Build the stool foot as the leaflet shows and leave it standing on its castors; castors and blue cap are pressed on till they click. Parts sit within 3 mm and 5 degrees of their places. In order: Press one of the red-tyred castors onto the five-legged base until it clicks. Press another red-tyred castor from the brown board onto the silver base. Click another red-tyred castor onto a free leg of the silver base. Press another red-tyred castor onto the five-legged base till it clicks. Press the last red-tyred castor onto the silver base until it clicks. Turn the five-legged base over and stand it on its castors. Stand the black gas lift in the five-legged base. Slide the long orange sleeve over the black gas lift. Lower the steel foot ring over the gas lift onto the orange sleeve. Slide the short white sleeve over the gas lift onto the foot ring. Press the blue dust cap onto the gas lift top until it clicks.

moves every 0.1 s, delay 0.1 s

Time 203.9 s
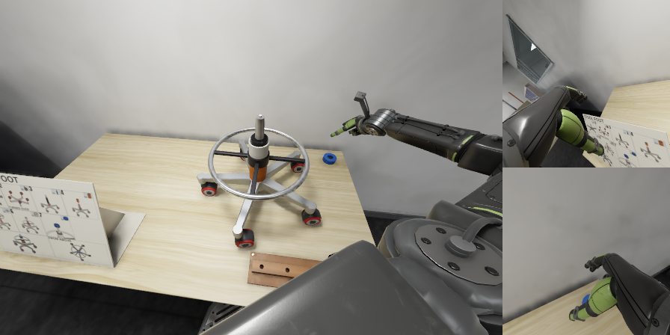C548 R598613402461580546577501564090t515495624i524599626m506599626r490540567l478539560e618553295 L370541296475591534555542428095t515508624i524398625m507398625r490460566l478461560e370546201 E475548

R511547494494505495500
R509537495495504496500
R506525496497503497500
R502512498499502498500
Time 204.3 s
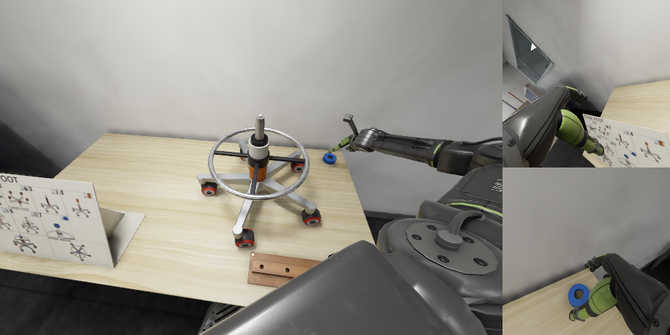C548 R602632400470586541581500558090t515494624i524599626m506599626r490540567l478539560e615556300 L370541296475591534555542428095t515508624i524398625m507398625r490460566l478461560e370546201 E475548

R500503499
hold
hold
R500509502t500504500i500497500m500496500
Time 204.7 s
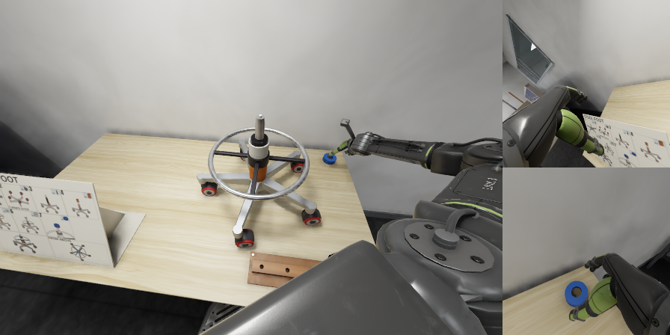C548 R603634400471587541582500557090t515494624i524599626m506599626r490540567l478539560e614557301 L370541296475591534555542428095t515508624i524398625m507398625r490460566l478461560e370546201 E475548

R500520505
R499524506i500497500
R499522506t500504501i500500499r500500499l501500499e489508513
R497519505t500512501i500496501m500494500r500500497l501500498
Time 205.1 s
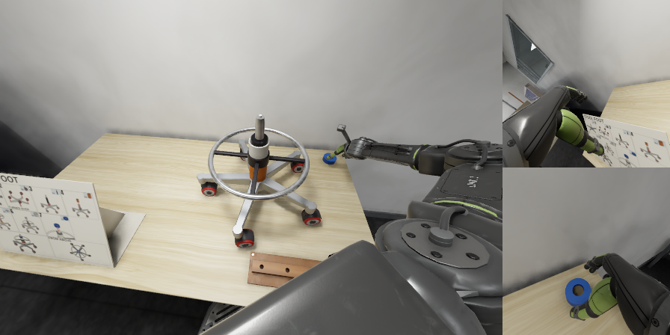C548 R603645403471587541582500557081t515500625i523596626m506595626r490540566l479539560e610561306 L370541296475591534555542428095t515508624i524398625m507398625r490460566l478461560e370546201 E475548

R496515505t500503500i500501500m500498500r500500499l500500499
R496516504t500508500i500497501m500496500r500500498l500500499
R496515504t500493499i500500499m500503500r500500501l500500501
R498509502i500500499
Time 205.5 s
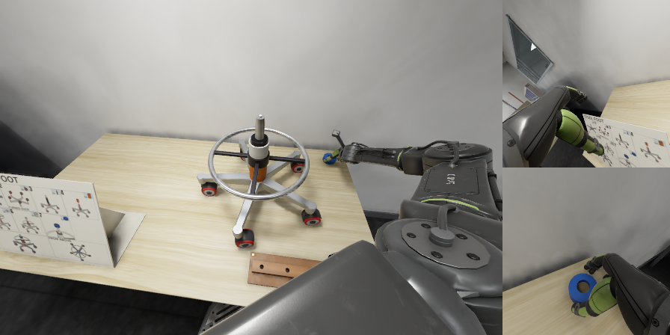C548 R601651405471586541582500557072t515506625i523594626m506592626r490540564l479539559e606565310 L370541296475591534555542428095t515508624i524398625m507398625r490460566l478461560e370546201 E475548

hold
Rr500500501
R499499499t500505500i500495500m500495500
Rt500505500m500495500
Rt500505500i500494500
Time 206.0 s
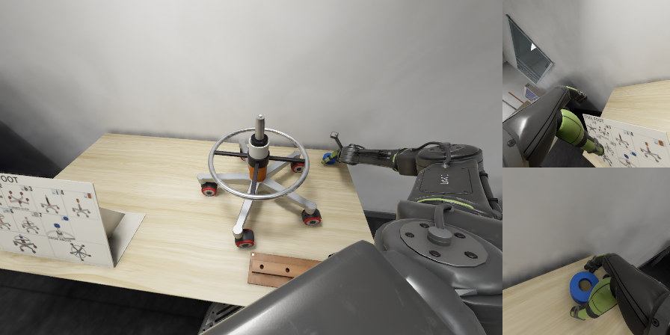C548 R601652405472586541582500557076t515502624i523592625m506593625r490540566l479539560e605566310 L370541296475591534555542428095t515508624i524398625m507398625r490460566l478461560e370546201 E475548

Rt500505500i500495500m500495500
Rt500505500i500495500m500495500
Rt500505500i500495500m500495500
Rt500504500i500495500m500495500
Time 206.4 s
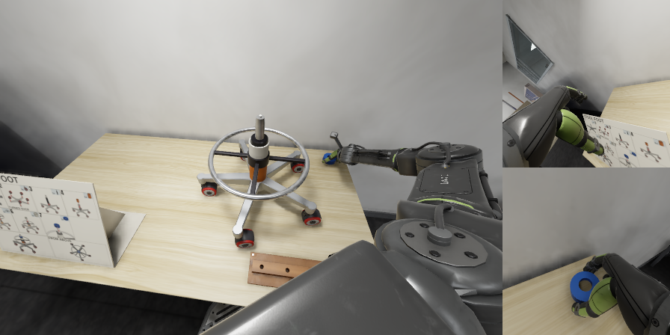C548 R601652405472587541582500557064t515508624i523585625m507587625r490540566l479539560e605566310 L370541296475591534555542428095t515508624i524398625m507398625r490460566l478461560e370546201 E475548

Rt500504500i500495500m500495500
Rt500504500i500495500m500495500
Rt500506500i500497500m500497499
Rt501522497i499491499m499490498r500500498l500500498
Rt502537492i499484498m499484496r500500497
Rt503541490i499481497m499481496l501500497
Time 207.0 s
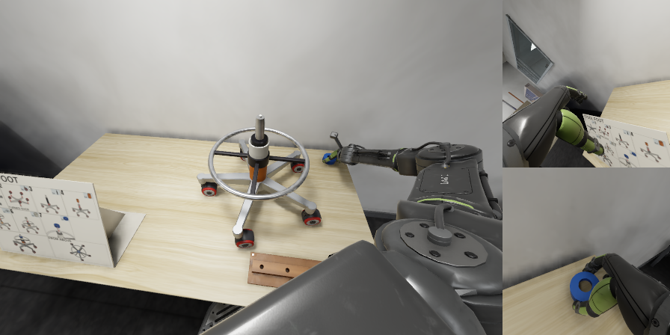C548 R601652405471587541582500557056t516511624i523581625m506583625r490540565l479539559e605566310 L370541296475591534555542428095t515508624i524398625m507398625r490460566l478461560e370546201 E475548

Rt503541489i499478496m500479495r500500497
Ri498478496m500478495r500500497l501501497
Rt502541488
Rm499479495r500500497l500500498
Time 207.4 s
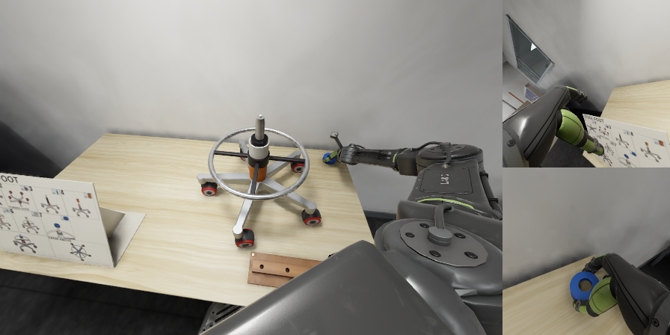C548 R601652405471586541582500557054t516512625i524580625m507582625r490540561l479540555e606566310 L370541296475591534555542428095t515508624i524398625m507398625r490460566l478461560e370546201 E475548

R500498500l500500498
R500488500r500501497l500500498
R498476498500498500500
R490464493500493500500r500501498l500501498
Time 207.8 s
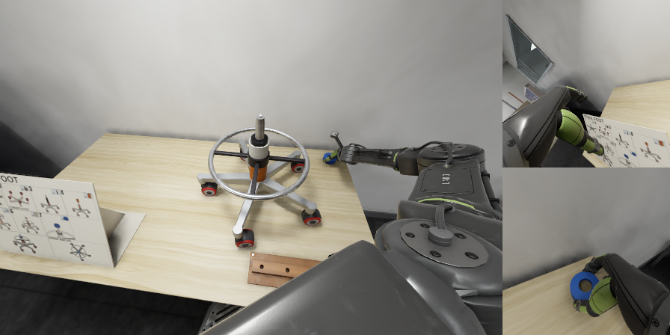C548 R601649405471587541582500557054t515512625i524580625m506583625r490540558l479540553e608563308 L370541296475591534555542428095t515508624i524398625m507398625r490460566l478461560e370546200 E475548

R482456488500488501500
R477453485500485501500
R475454485499484501500r499501499l500501499
R474455485499485502500
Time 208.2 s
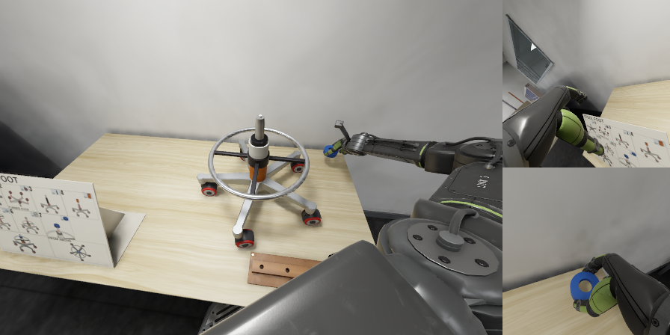C548 R593631400464587535570501571054t515512625i524580625m506583625r490541557l478541551e616555299 L370541296475591534555542428095t515508624i524398625m507398625r490460566l478461560e370546201 E475548

R473455485499485502500
R472455486499485501500t504541488r500502499
R472456486499485501500
R471456485499486501500
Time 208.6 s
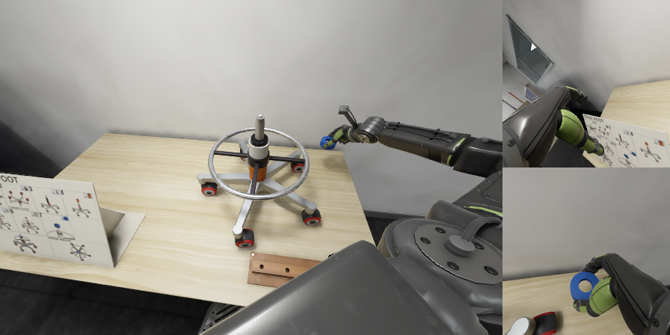C548 R581612393456586525553503585054t515512625i524580625m506583625r490543556l478542551e620551291 L370541296475591534555542428095t515508624i524398625m507398625r490460566l478461560e370546201 E475548

R470457485499487501500
R470458486499487501500
R469459486500487501500
R468459486500487501500
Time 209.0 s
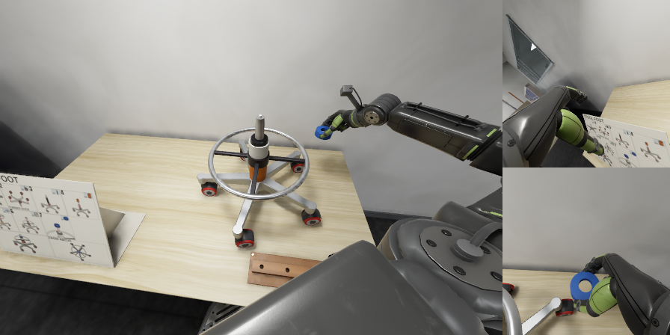C548 R568593387451586515535504594054t515512625i524580625m506583625r490543556l478542551e621550289 L370541296475591534555542428095t515508624i524398625m507398625r490460566l478461560e370546201 E475548

R467459485499487501500
R467460485499488501500
R466460485499488501500
R465461485499488500500
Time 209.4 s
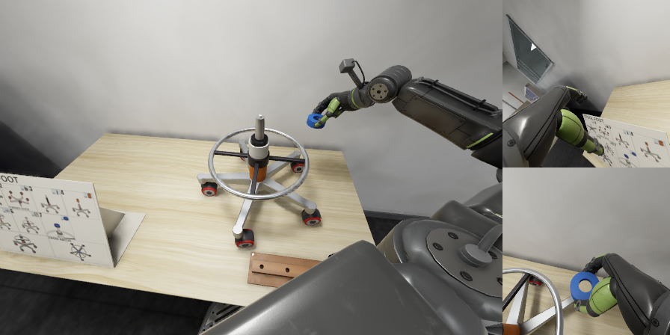C548 R552574379448585503515505599054t515512625i524580625m506583625r490543556l478542551e619550293 L370541296475591534555542428095t515508624i524398625m507398625r490460566l478461560e370546201 E475548

R465462485499488500500
R464463484499489501500
R464464484500489501500e486493522 Le501500500
R462464483500489500500e483490523
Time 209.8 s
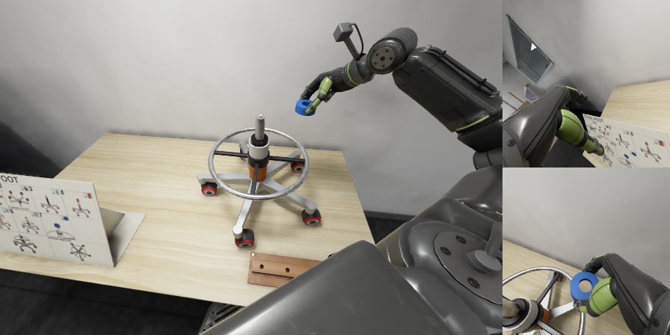C548 R539560372448585495500506600054t515512625i524580625m506583625r490543556l478542551e613549303 L370541296475591534555542428095t515508624i524398625m507398625r490460566l478461560e370546201 E475548

R461465482500489500500
R460469481500488500500
R458472481501488500500
R457480479502488500500
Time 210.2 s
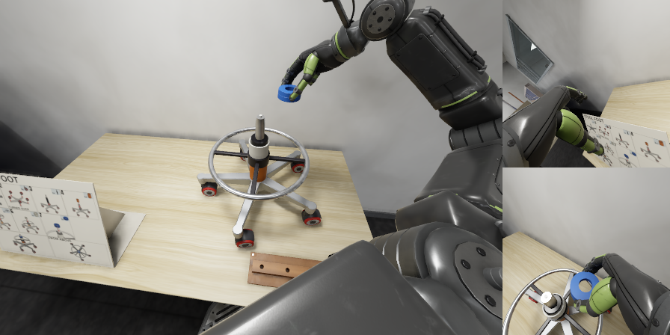C548 R522546364450586486482505598054t515512625i524580625m506583625r490543556l478542551e604544314 L370541296475591534555542428095t515508624i524398625m507398625r490460566l478461560e370546201 E475548

R457490477503489500500
R468510480503491500500
R481526485503494501500
R493526492502497501500e508507494
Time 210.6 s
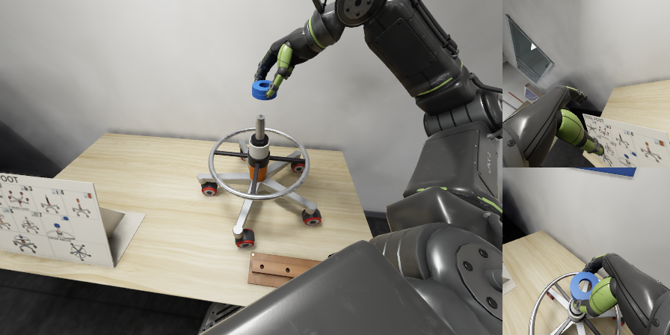C548 R506546356453587482468502595054t515512625i524580625m506583625r490543556l478542551e600544318 L370541296475591534555542428095t515508624i524398625m507398625r490460566l478461560e370546201 E475548

R500517496
R502507499
hold
hold
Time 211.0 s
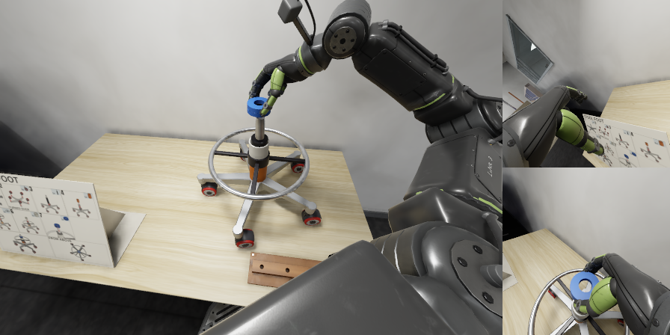C548 R505553354453586483466500594054t515512625i524580625m506583625r490543556l478542551e601545316 L370541296475591534555542428095t515508624i524398625m507398625r490460566l478461560e370546201 E475548

R500499499
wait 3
R501500500
hold
hold
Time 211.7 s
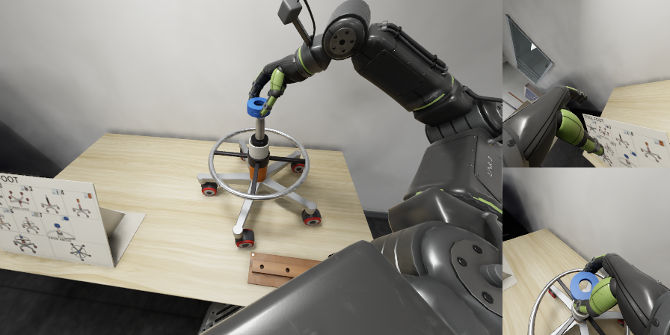C548 R505554355453586483466500594054t515512625i524580625m506583625r490543556l478542551e601545316 L370541296475591534555542428095t515508624i524398625m507398625r490460566l478461560e370546201 E475548

hold
R503504499499500499500
R506510498499500498500
R505514498499500499500
R502515499
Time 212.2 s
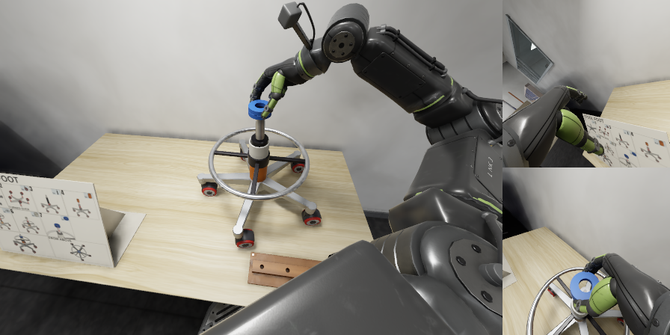C548 R506557354454587482466502594054t515512625i524580625m506583625r490543556l478542551e603546315 L370541296475591534555542428095t515508624i524398625m507398625r490460566l478461560e370546201 E475548

R500517499
R500520499
R501524499
R501527499
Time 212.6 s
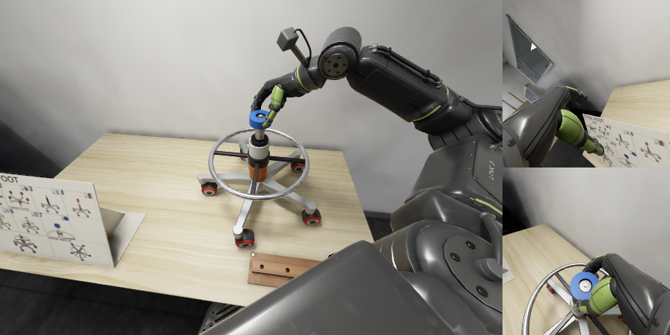C548 R506565354454587481466503594054t515512625i524580625m506583625r490543556l478542551e605549313 L370541296475591534555542428095t515508624i524398625m507398625r490460566l478461560e370546201 E475548

R501524499
R501520499
R500515499
R500512499
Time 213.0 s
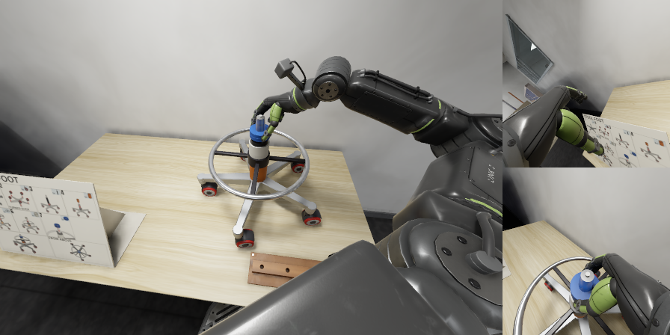C548 R506575354454587481466502594054t515512625i524580625m506583625r490543556l478542551e606551312 L370541296475591534555542428095t515508624i524398625m507398625r490460566l478461560e370546201 E475548

R501506499
R501501499
hold
hold
R501503499t505546485i498476495m499477494
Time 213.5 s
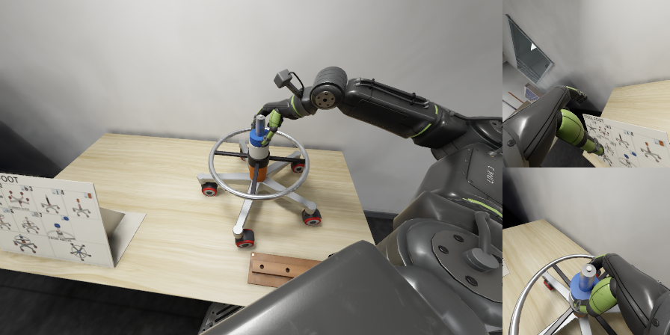C548 R506578354454587481466502594054t515513625i524580625m506583625r490543556l478542551e607552311 L370541296475591534555542428095t515508624i524398625m507398625r490460566l478461560e370546201 E475548

R501507498t505547484i498475495m499476494
R502511498
R502515497
R502519497
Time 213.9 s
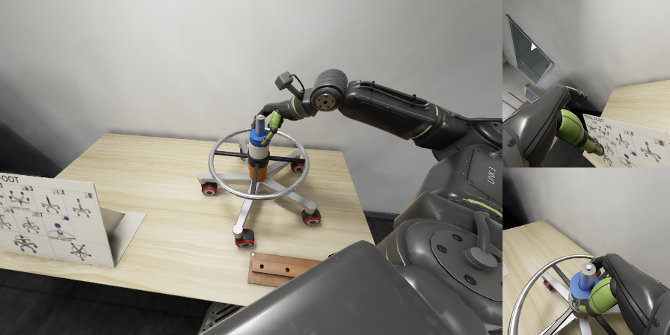C548 R507579355453586483466500594053t519513625i524581625m507583625r490543556l478542551e608552311 L370541297475591534555542428095t515508624i524398625m507398625r490460566l478461560e370546201 E475548

R502521497
hold
R501520497
hold
R501519497
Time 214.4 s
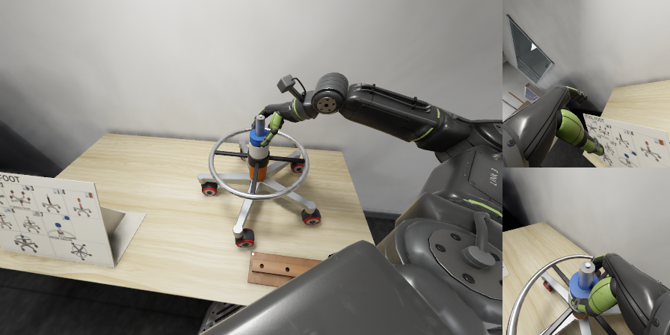C548 R507579355452586483466499594053t521514624i525581625m507583625r490543556l478542551e608552311 L370541297475591534555542428095t515508624i524398625m507398625r490460566l478461560e370546202 E475548

R500514498
R499508499
R499504499
R498500500498500498500
R499496499
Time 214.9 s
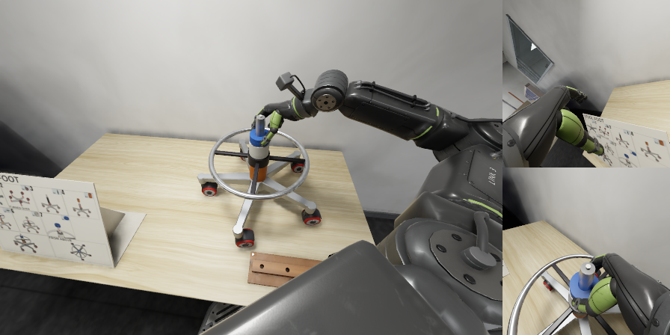C548 R507578355453587482466501594053t519514625i524581625m506583625r490543556l478542551e607552311 L370541296475591534555542428095t515508624i524398625m507398625r490460566l478461560e370546201 E475548

R499493499
hold
hold
R501494499
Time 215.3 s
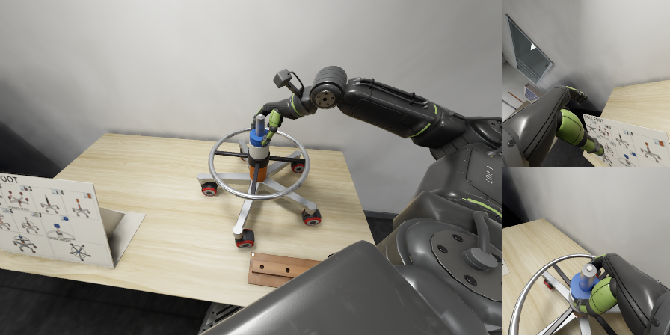C548 R506578354455587481466503594053t515514624i524581625m506583626r490543556l478542551e606552311 L370541296475591534555542428095t515508624i524398625m507398625r490460566l478461560e370546201 E475548

Rt507546484m500475493
R501495499
R501499499
R501503499t505536491i498481497m499481495
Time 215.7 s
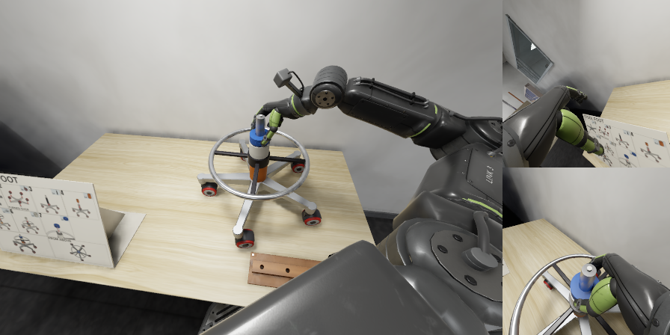C548 R506578354454587481466502594053t516514625i524581626m506583626r490543556l478542551e607552311 L370541296475591534555542428095t515508624i524398625m507398625r490460566l478461560e370546200 E475548

R501503499t501513499i499493500m500493499
Rt499499500i500501500m500501500
R500502499t499498499i500503500m500504500
Rt499496499i500505500m500506500
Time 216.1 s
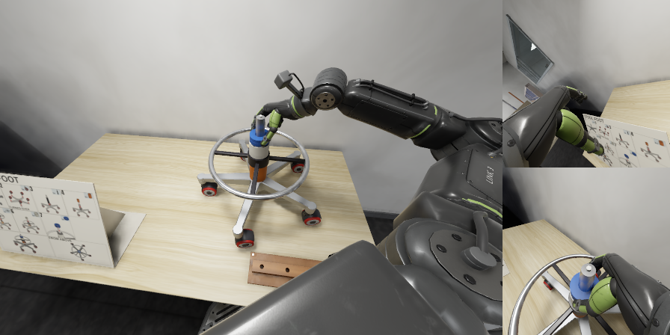C548 R506578355454587482466502594057t516511625i524582626m506584625r490543556l478542551e607552312 L370541296475591534555542428095t515508624i524398625m507398625r490460566l478461560e370546201 E475548

Rt499487499i500513500m500513500r500498504l500498504
Ri500509500m500508500l500499503
Rt499494500i500503500m500501500r500498507l501498506
Rt500502501m500495500r500500504l501499503
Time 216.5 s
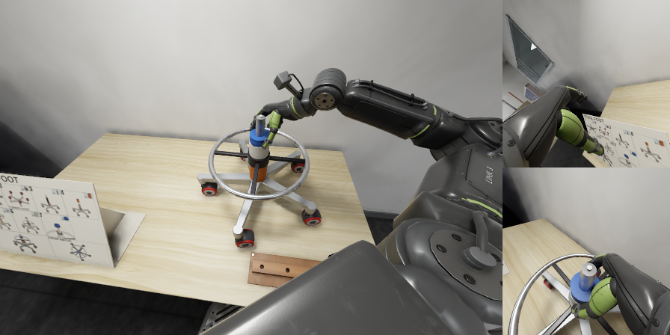C548 R506579354454587481466503594080t515499624i524593626m506595626r490541559l478540554e607552311 L370541296475591534555542428095t515508624i524398625m507398625r490460566l478461560e370546201 E475548

Rt500504501r500500504l500500502
R501497500t500495501i500507500m500506500r500500502l500500502
R504485501t500492500i500509500m500509500r500500502l501499502
R507472502r500500502l501499503e500491499 Le500501500
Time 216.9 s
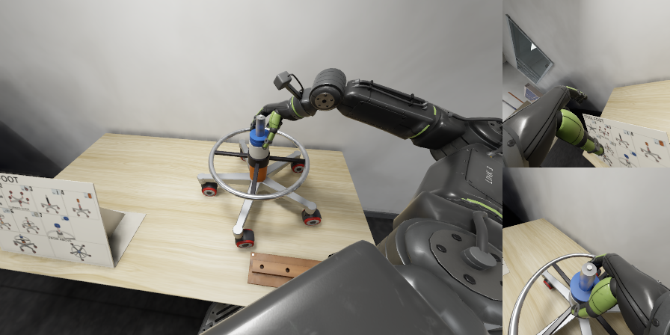C548 R507578355454587481466503594081t515498625i524595626m506594626r490541564l478539557e607552312 L370541296475591534555542428095t515508624i524398625m507398625r490460566l478461560e370546201 E475548

R511464503
R513462505r500499501
R514462505
R515463506
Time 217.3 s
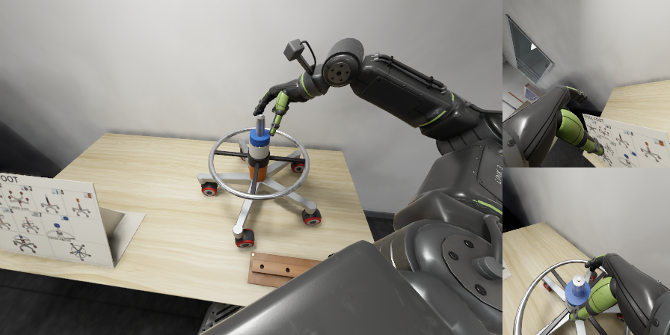C548 R511563357454587481466503594091t515494625i524600626m506600626r490541566l479539560e606548312 L370541296475591534555542428095t515508624i524398625m507398625r490460566l478461560e370546201 E475548

R521472507
R527481509
R531485510
R530486510
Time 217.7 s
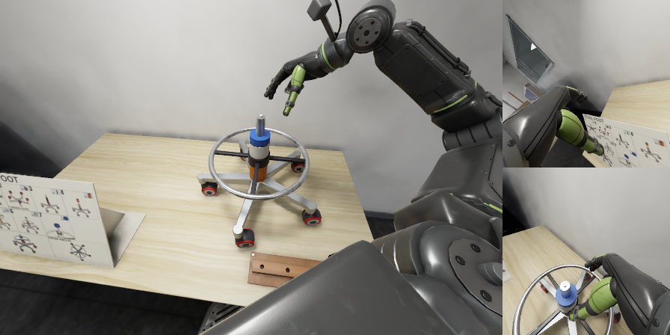C548 R521552360454587481466503594091t515494625i524600626m506600626r490540566l479539560e608547309 L370541296475591534555542428095t515508624i524398625m507398625r490460566l478461560e370546201 E475548

R524488508
R517492506
R509496503
hold
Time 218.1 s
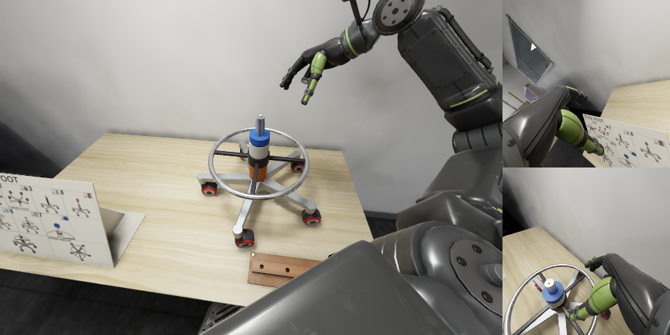C548 R530548364454587481466502594091t515494625i524600626m506600626r490540566l479539560e610547308 L370541296475591534555542428095t515508624i524398625m507398625r490460566l478461560e370546201 E475548

hold
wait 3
R499499499
hold
hold
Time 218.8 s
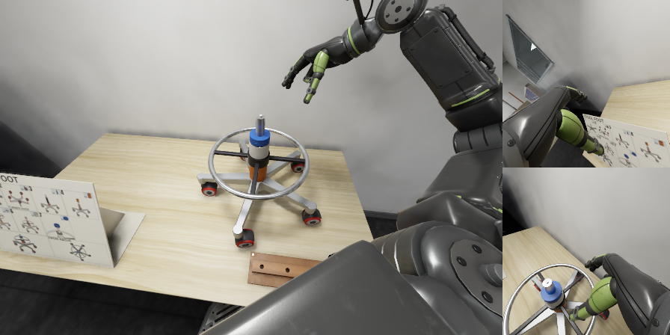C548 R530548364454587481466502594091t515494625i524600626m506600626r490540566l479539560e609547308 L370541296475591534555542428095t515508624i524398625m507398625r490460566l478461560e370546201 E475548

hold
hold
hold
hold
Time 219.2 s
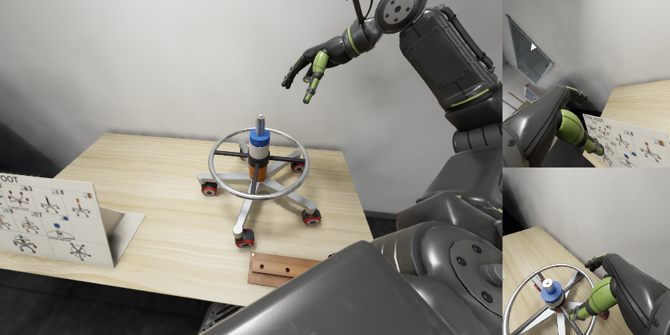C548 R530548364454587481466502594091t515494625i524600626m506600626r490540566l479539560e610547308 L370541296475591534555542428095t515508624i524398625m507398625r490460566l478461560e370546201 E475548

hold
hold
hold
hold
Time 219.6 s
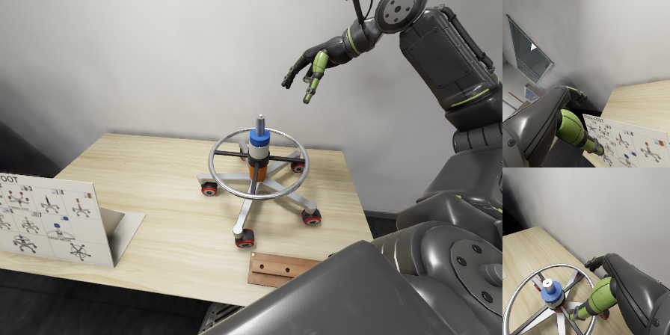C548 R530548364454587481466502594091t515494625i524600626m506600626r490540566l479539560e610547308 L370541296475591534555542428095t515508624i524398625m507398625r490460566l478461560e370546201 E475548

done
